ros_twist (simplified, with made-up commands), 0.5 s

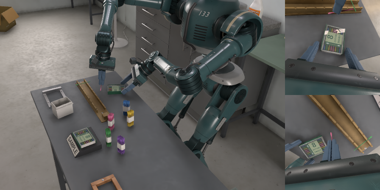R 527 -114 57, 12 2 -99, 84 -53 9, 0. L 430 -81 20, 67 -30 -68, -39 -92 1, 73. Base. Camera 920 930 734, -42 -71 -56, -87 49 3

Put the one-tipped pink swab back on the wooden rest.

right_twist: {linear: {x: 0.037, y: 0.033, z: -0.001}, angular: {x: 0.23, y: -0.30, z: -0.57}}
right_gripper: {position: 0.000}
left_twist: {linear: {x: -0.014, y: 0.061, z: 0.107}, angular: {x: 0.00, y: 0.00, z: 0.00}}
left_gripper: {position: 0.073}
cmd_vel: {linear: {x: 0.000, y: 0.000}, angular: {z: 0.000}}
